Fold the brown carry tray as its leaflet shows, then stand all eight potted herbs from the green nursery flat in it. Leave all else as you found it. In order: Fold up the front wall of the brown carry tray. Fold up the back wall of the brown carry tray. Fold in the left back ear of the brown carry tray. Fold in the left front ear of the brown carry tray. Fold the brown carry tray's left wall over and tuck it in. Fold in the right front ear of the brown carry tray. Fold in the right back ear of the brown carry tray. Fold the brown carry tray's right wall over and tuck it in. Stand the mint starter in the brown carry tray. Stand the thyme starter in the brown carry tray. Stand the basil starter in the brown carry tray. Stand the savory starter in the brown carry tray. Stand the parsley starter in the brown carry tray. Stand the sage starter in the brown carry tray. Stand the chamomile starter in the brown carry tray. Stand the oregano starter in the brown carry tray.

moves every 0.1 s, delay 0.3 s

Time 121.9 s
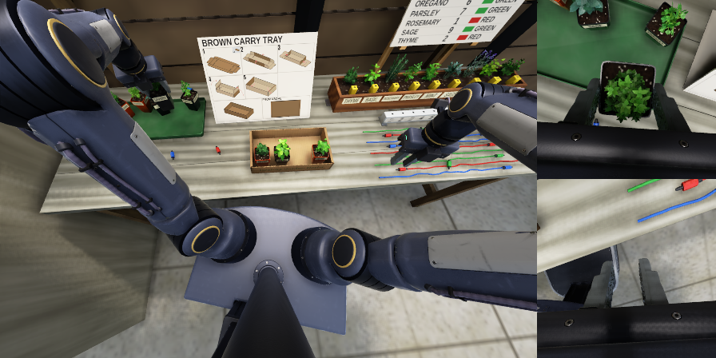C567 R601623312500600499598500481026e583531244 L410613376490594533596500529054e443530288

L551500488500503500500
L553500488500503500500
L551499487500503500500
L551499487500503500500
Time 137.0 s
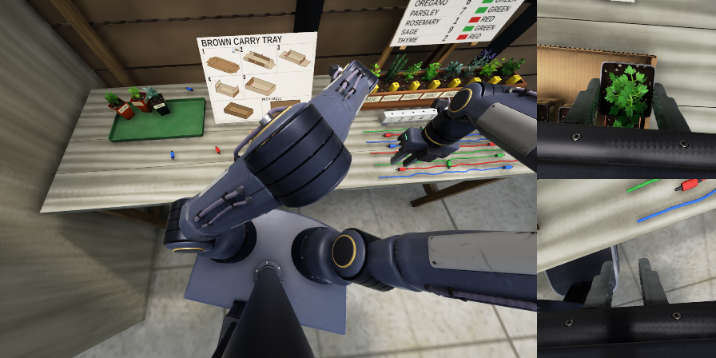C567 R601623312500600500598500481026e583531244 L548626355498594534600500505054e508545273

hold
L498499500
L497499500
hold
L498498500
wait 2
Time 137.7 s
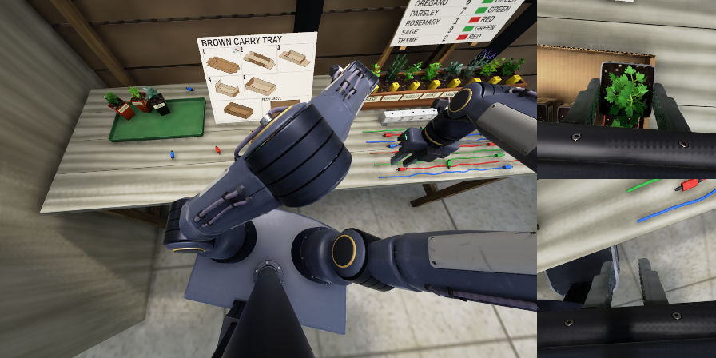C567 R601623312500600500598500481026e583531244 L548627355498594534600500505054e508545273

L499516499
L499533499
L499540499
L499535499
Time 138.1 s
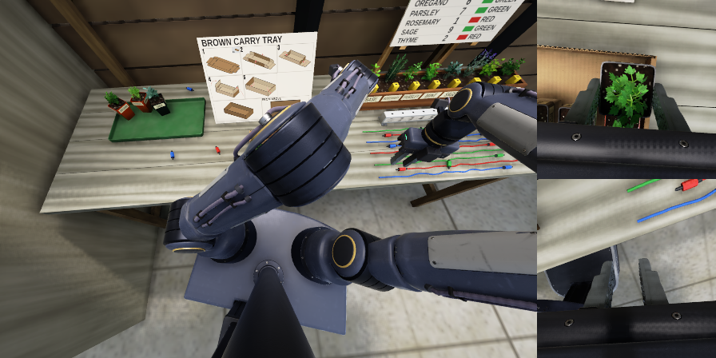C567 R601623312500600500598500481026e583531244 L548626355498594534600500505054e508545274

L499525499
L499514499
hold
hold
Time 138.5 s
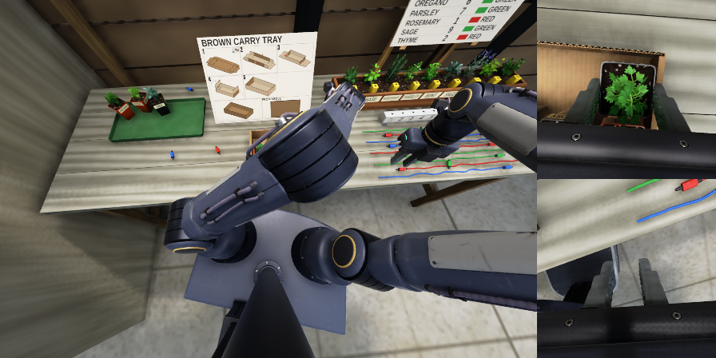C567 R601623312500600500598500481026e583531244 L548643355498594534600500505054e513550276

L499500499
hold
L499500499500500500510
L499500499500500500507
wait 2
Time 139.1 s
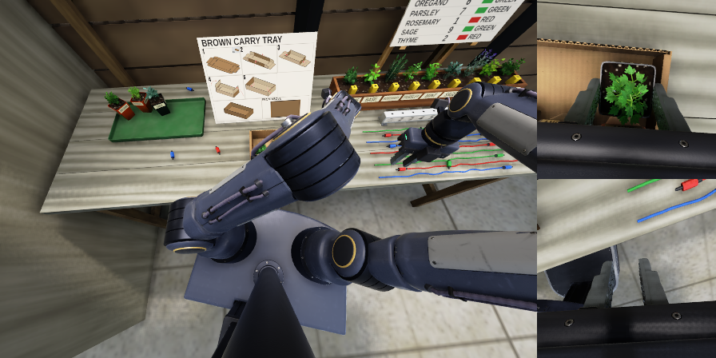C567 R601623312500600500598500481026e583531244 L548645355498594534600500505054e514551277

hold
L499499500
hold
hold
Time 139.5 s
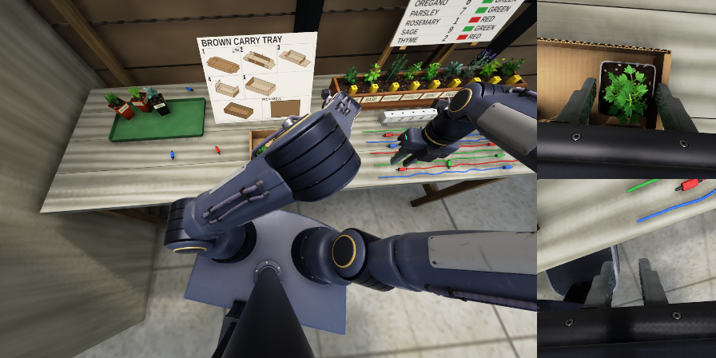C567 R601623312500600500598500481026e583531244 L548645355498594534600500505061e514551277

L499498499
L499493499
L499486499
L499473500
L497461500
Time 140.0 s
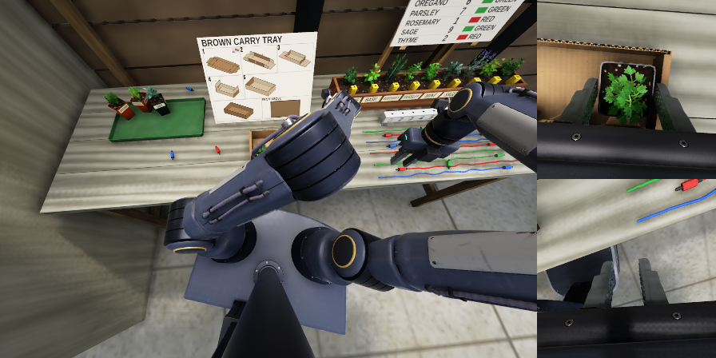C567 R601623312500600500598500481026e583531244 L548645355498594534600500505061e514551277

L490456501500499500500
L481459503e482484493
L466473506500497500500
L454490507500496500500
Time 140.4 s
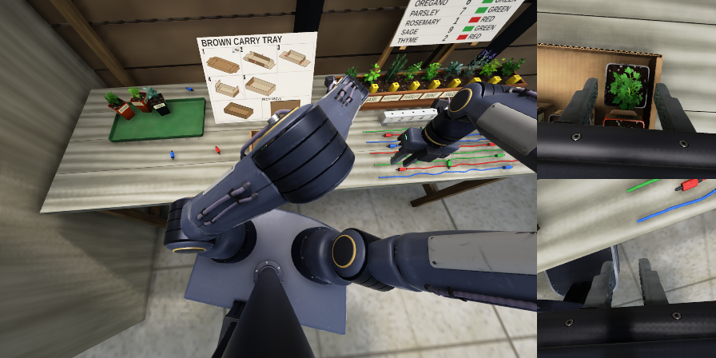C567 R601623312500600500598500481026e583531244 L547632355498594534600500505061e510547275

L449498509500496500500
L447499509500496500500
L448500509500496500500
L448500509500496500500
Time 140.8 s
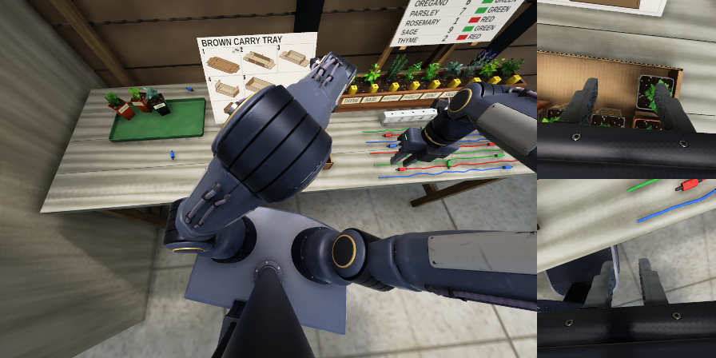C567 R601623312500600500598500481026e583531244 L532623358497594534600500510061e501540273

L448500509500496500500
L448500509500496501500
L447500509500496501500e481494506
L448499509500495500500e482494507
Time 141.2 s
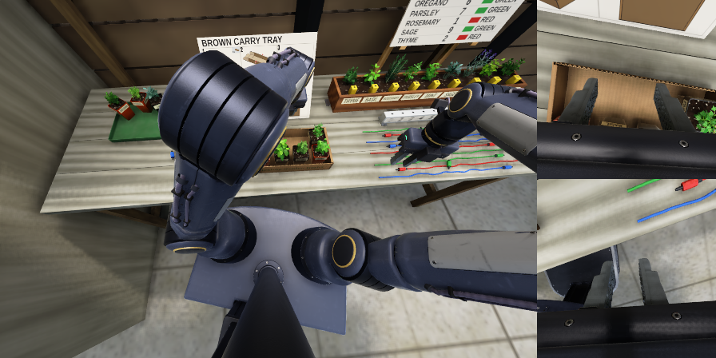C567 R601623312500600500598500481026e583531244 L510623363495594534599499515061e491534276

L448499509500495500500
L446499509501496500500
L448500509501496500500
L448500509500496500500
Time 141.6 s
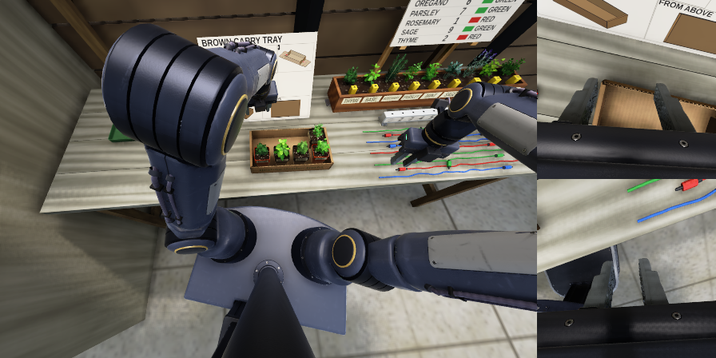C567 R601623312500600500598500481026e583531244 L488624367493594533598500522061e482531279

L448500509500496501500
L449499509500496501500
L448499509500495500500
L448500509500495500500
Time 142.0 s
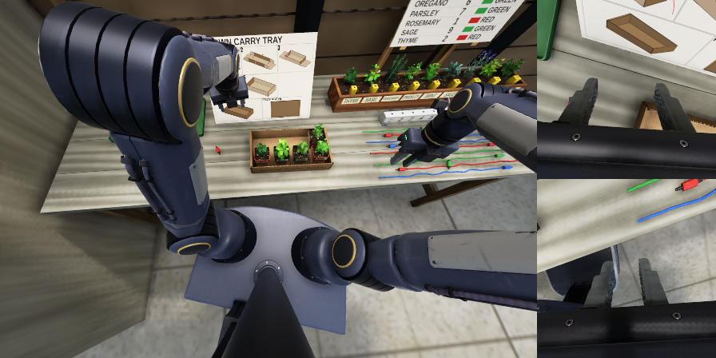C567 R601623312500600500598500481026e583531244 L464624372491594533596500527061e469529285

L448500509500496500500
L447499509501496500500
L449499509501496500500
L448500509500496501500e486507517
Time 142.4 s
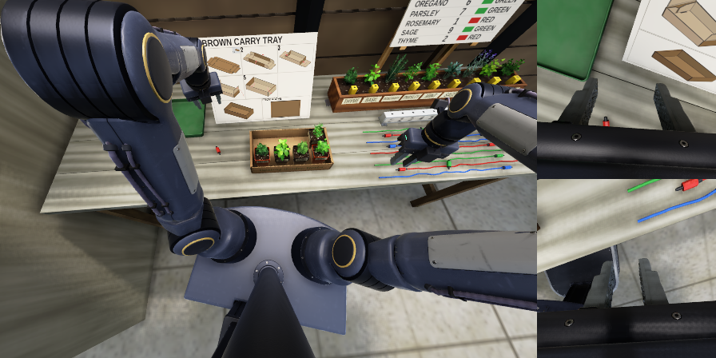C567 R601623312500600500598500481026e583531244 L444624376489594532594500533061e462529289

L449500509500496500500e487508518
L449500509500496500500
L449499509501496500500
L448500508500496500500
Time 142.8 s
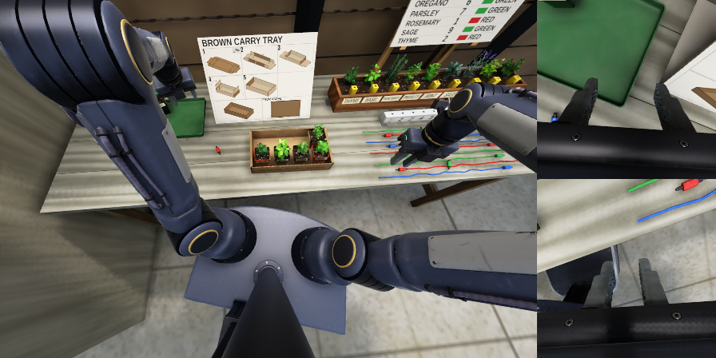C567 R601623312500600500598500481026e583531244 L422624380487594531592500538061e454531295

L448499508500496501500
L452500508500496501500
L471499505
L489499501501499500500
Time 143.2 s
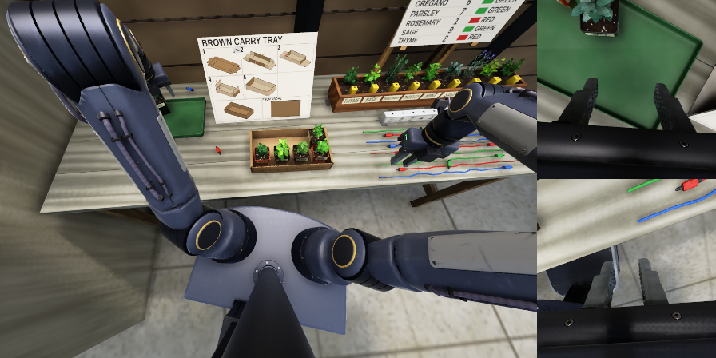C567 R601623312500600500598500481026e583531244 L398624385485594530590500545061e445537306

hold
hold
hold
hold
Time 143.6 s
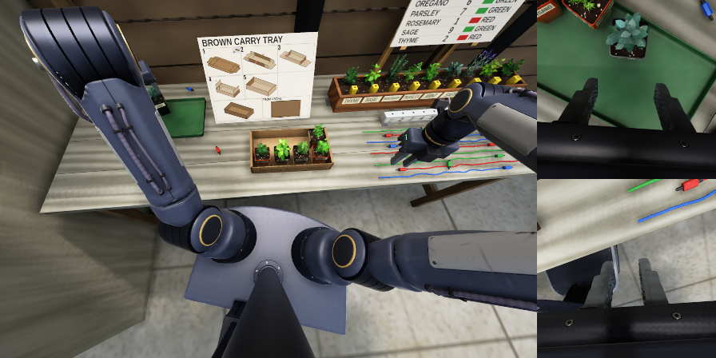C567 R601623312500600500598500481026e583531244 L390624386484594530589500546061e442539309

hold
L501499499
hold
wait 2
L493511512500500500510
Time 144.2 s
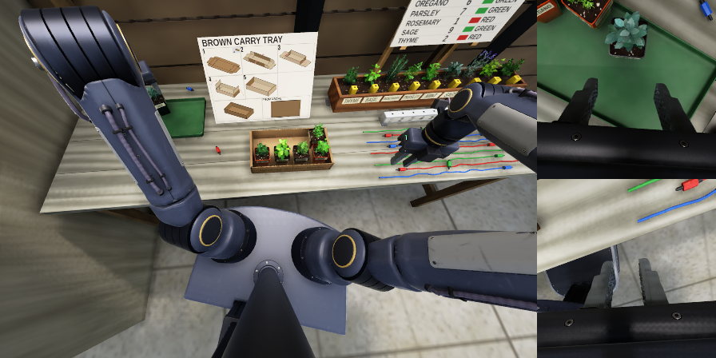C567 R601623312500600500598500481026e583531244 L391624386484594530589500546061e442539309

L486523525
L484530529500501500500
L487529525
L491527517
L494525511
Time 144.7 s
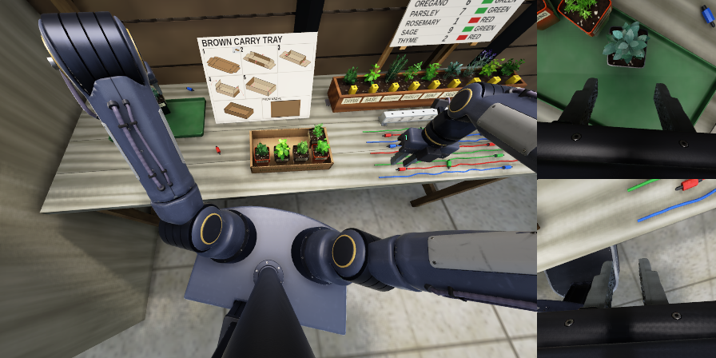C567 R601623312500600500598500481026e583531244 L387631393484594530589500546061e439547319

L496519507
L498513504
L499506502
hold
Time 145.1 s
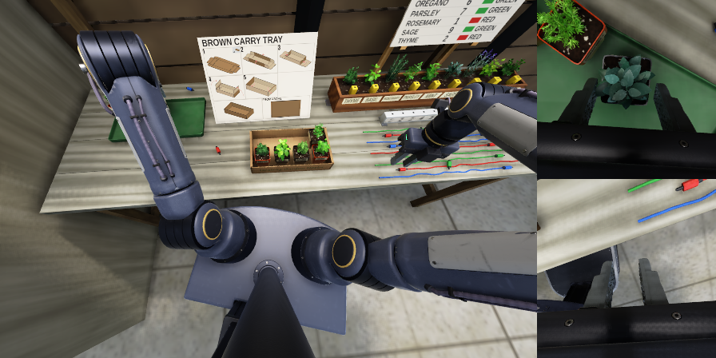C567 R601623312500600500598500481026e583531244 L383641400484594530589500546061e436554325

L500499499
hold
hold
hold
